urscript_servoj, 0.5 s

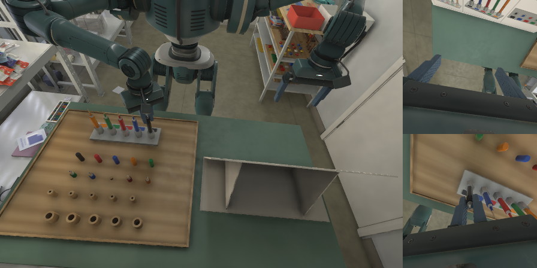R joints 94 26 -99 101 -87 83 -142, 435 -68 927, -1 0 -100, 59 -81 0, 13. L joints -18 117 18 107 114 -81 24, 393 396 1043, 0 0 -100, 0 -100 0, 110. Torso joints 382. Base. Camera 842 98 1420, -60 3 -80, -7 99 9
servoj([1.6423, 0.4563, -1.7249, 1.7587, -1.5226, 1.4430, -2.4805]) # right
rq_move(225) # right
servoj([-0.3180, 2.0481, 0.3198, 1.8757, 1.9956, -1.4088, 0.4226]) # left
rq_move(0) # left
set_torso([0.382])
set_base([0.000, 0.000, 0.0000])

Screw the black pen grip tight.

servoj([1.6495, 0.4523, -1.7385, 1.7585, -1.5210, 1.4347, -1.8030]) # right
rq_move(255) # right
servoj([-0.3206, 2.0472, 0.3186, 1.8773, 1.9930, -1.4052, 0.4236]) # left
set_torso([0.383])
set_base([0.000, 0.000, 0.0001])
